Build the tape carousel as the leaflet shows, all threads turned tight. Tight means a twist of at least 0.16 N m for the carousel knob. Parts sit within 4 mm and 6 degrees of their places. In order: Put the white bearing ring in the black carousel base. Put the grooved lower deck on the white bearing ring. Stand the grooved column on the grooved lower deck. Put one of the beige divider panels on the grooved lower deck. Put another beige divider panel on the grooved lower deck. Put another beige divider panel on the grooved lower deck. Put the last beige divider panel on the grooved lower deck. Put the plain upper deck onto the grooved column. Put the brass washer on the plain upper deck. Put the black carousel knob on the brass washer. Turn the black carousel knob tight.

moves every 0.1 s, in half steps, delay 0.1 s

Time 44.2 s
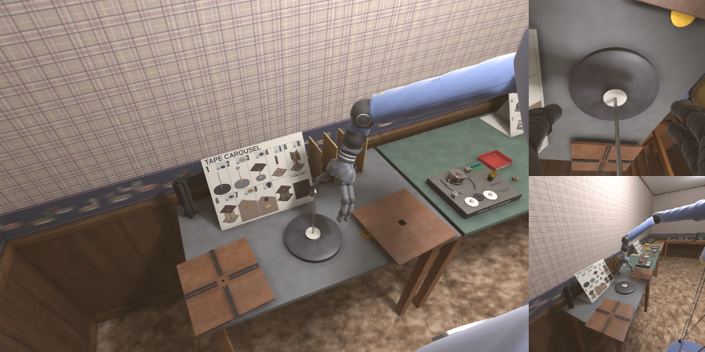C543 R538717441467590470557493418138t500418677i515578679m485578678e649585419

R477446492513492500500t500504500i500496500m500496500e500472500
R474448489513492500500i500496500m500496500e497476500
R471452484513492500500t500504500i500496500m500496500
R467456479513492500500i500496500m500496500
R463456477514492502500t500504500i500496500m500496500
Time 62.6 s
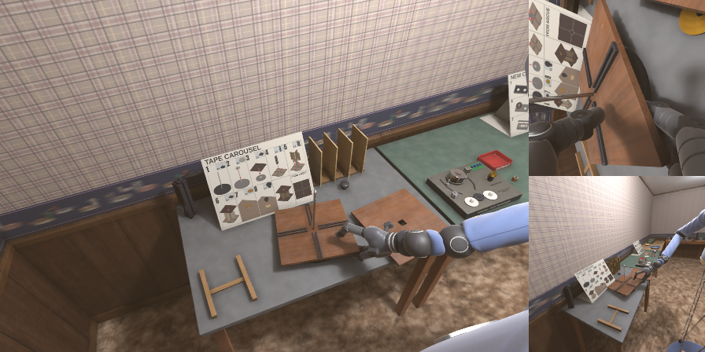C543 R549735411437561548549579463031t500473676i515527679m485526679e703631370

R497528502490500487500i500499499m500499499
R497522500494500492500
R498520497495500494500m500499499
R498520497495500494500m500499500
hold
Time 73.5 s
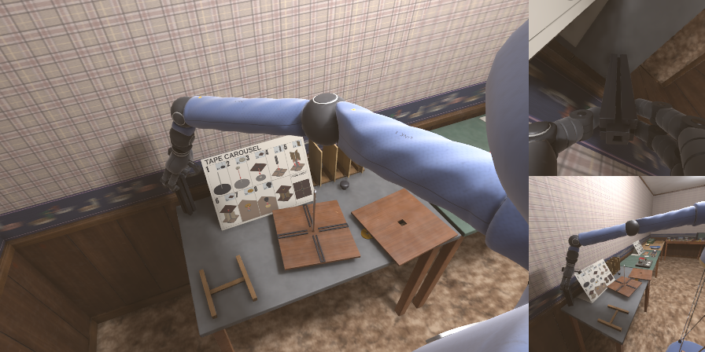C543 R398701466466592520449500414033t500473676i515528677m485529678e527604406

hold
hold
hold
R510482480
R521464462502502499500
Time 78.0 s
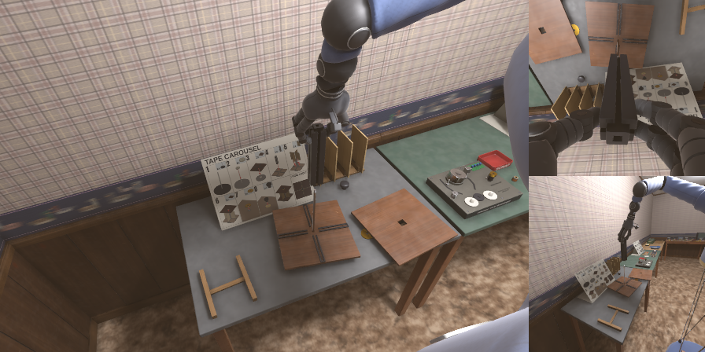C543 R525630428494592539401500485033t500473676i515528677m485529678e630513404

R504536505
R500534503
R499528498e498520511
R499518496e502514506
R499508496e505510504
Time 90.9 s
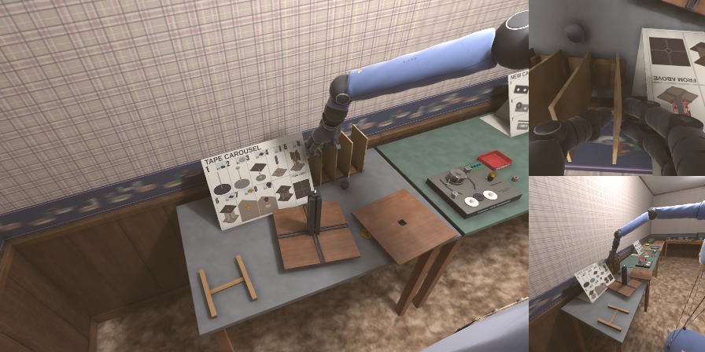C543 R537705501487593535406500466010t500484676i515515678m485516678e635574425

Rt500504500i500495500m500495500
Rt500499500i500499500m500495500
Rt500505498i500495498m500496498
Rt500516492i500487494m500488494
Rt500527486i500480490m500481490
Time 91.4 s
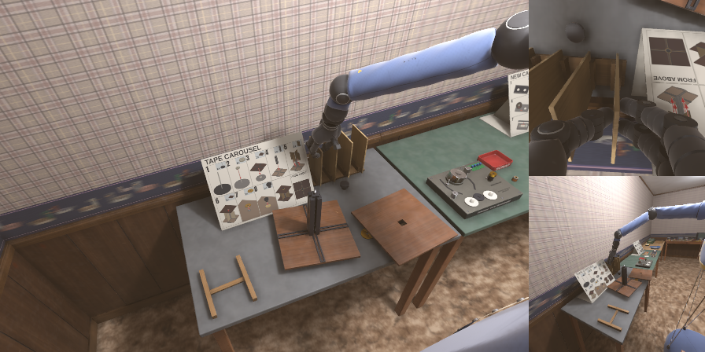C543 R537705501487593535406500466003t500485677i515511679m485511679e635574425

R498494497t500529483i500477488m500479489
R498484497t500528484i500478489
R498472497
R499462498t500527485
R499458498
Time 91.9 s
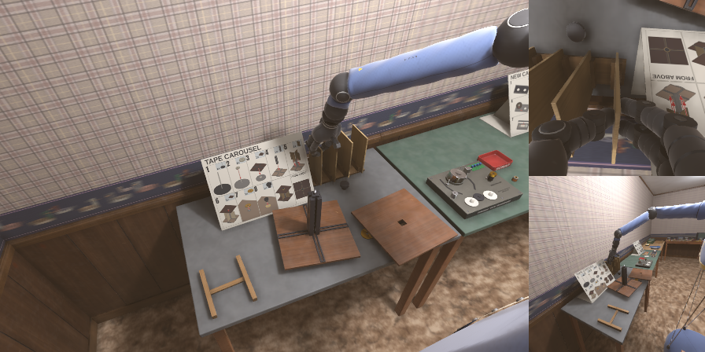C543 R537703501487593535406500466000t500488675i515510677m485510677e635573425

R498454497
R498454497e498476497
R499468498
hold
hold
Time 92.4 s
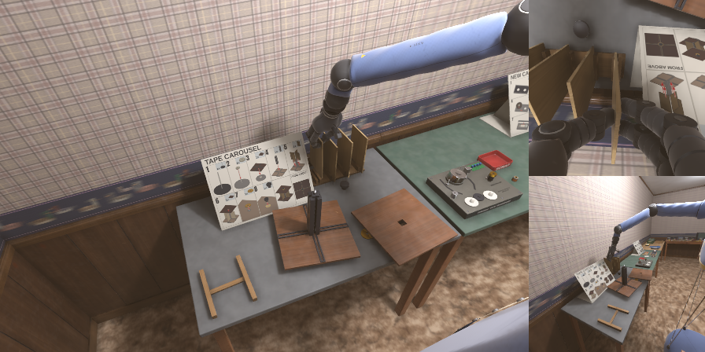C543 R537692501487593536406500466000t500488675i515510678m485510677e636566425

hold
R498496497
R501492494
R509478486
R518462474
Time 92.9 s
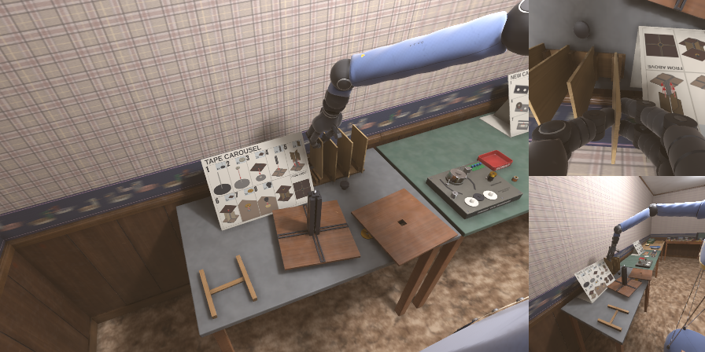C543 R537692501487593535406500466000t500488675i515510678m485510677e637566425

R528444457
R535436439498502501500e553454491
R535434422498504501500e556450488
R531442410498506501500e550458488
R524452405497506500500e543466488
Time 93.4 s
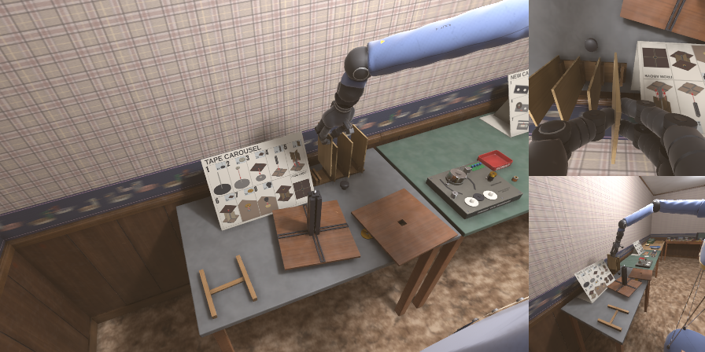C543 R545679488487592536406499467000t500488675i515510678m485510677e650554422

R519460399497506500500e536470488
R514468395497506500500e527474490
R510474393497506500500e521478492
R505480389496506501500e512482493
R501486390496506501500e504484495
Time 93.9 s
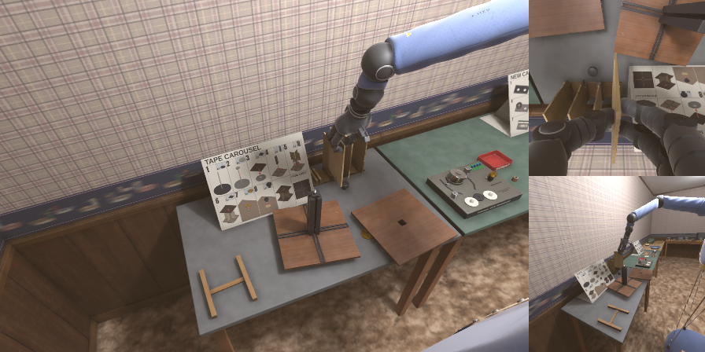C543 R551669462488593536404498472000t500488675i515510678m485510677e660545419

R497492388497506500500e490488497
R494496388497508500500e480492500
R488500387497508500500e471492501
R482502389497506500500e460494503
R478508389497506500500e448496504
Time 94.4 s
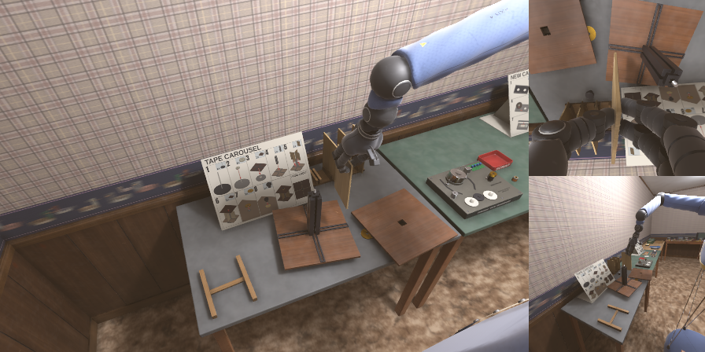C543 R551668433489593535402496478000t500488675i515510678m485510677e656540418

R471512390497506500500e436500505
R464518395498504501500e424504504
R453522400498504501500e411510504
R441526417e402518503
R433530433497502500500e400526499
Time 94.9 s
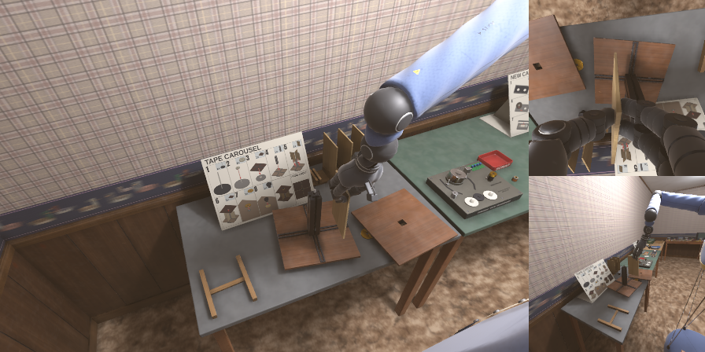C543 R543671406489593535402495483000t500488675i515510678m485510677e637540418

R436526460
R448520484
R472510496
R490502497
R499496498
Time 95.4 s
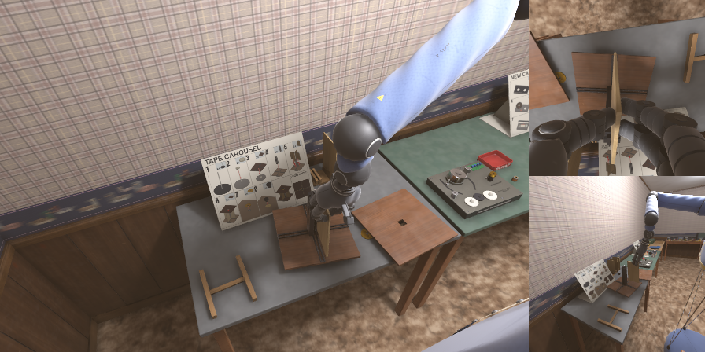C543 R530678397490594533401495484000t500488675i515510678m485510677e618545418

hold
R497498500
R498506511501498502500
R501512524
R502516523503498500500
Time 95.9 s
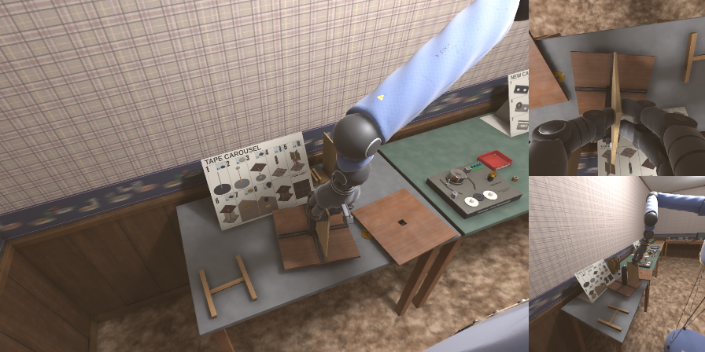C543 R529678398489594533402494483000t500488675i515510678m485510677e619545418

R500518513
R497520502
R493520498e495518504
R495520496e495518504
R495520496e495518504
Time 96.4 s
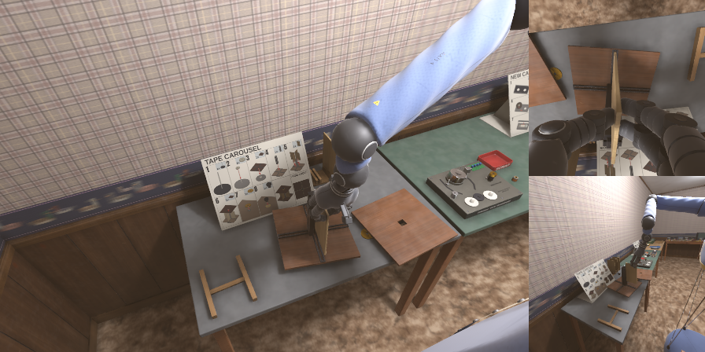C543 R529684402488593534402494482000t500488675i515510678m485510677e620550420

R496520498e495520504
R496520498e498520504
R498520501
R501518502
R501510502503500500500
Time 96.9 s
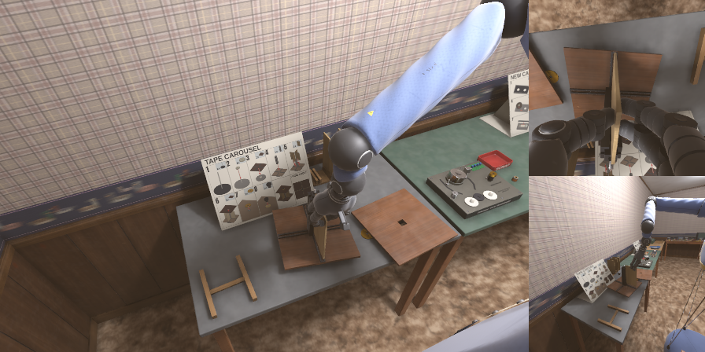C543 R529690402488593534402494482000t500488675i515510678m485510677e618554420

R500504503
hold
hold
R498504504499502498500
R498512507
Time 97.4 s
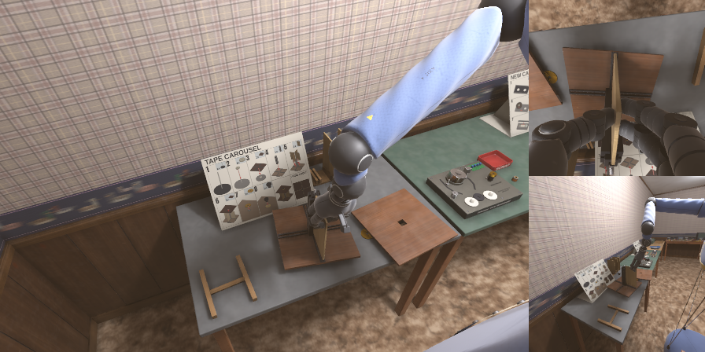C543 R529692402488593535402494482000t500488675i515510678m485510677e617556421

R499514508499502498500
R498514511
R497510510500502500500
R498508501503502500500
R499502498506500501500
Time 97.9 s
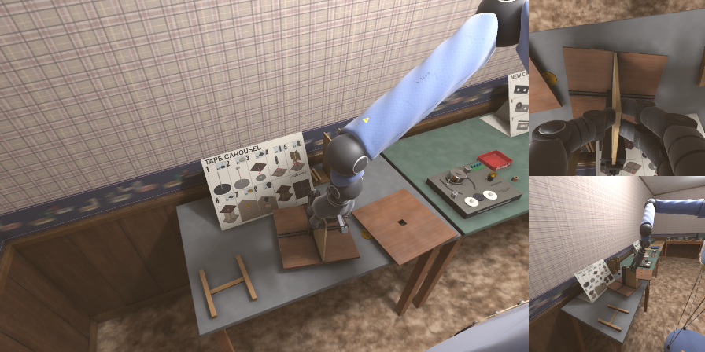C543 R529696404489593534402495483000t500488675i515510678m485511677e617559421

R498502497506500501500
R499506498
R499508498
R500506500
hold
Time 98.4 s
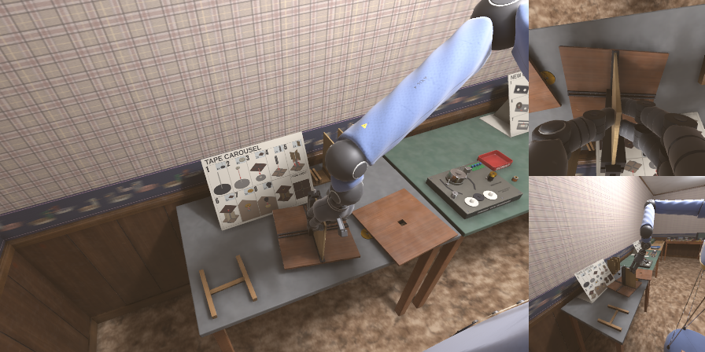C543 R529697404489592537402494484000t500488675i515510677m485511677e616560421

R499502498
hold
hold
R504500502500494500500
R510500503500490500500
R514500502500486500500e531498505
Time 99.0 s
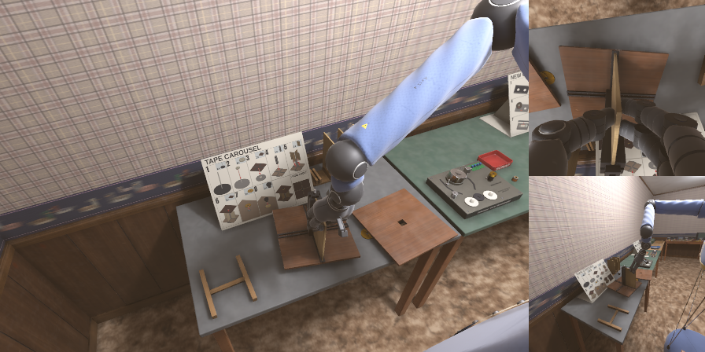C543 R529697404488592536402494482000t500489675i515510677m485510677e617560422

R512500503500486500500
R511500502500486500500
R510500503500486500500
R511500504502486499500
R510500503500488500500
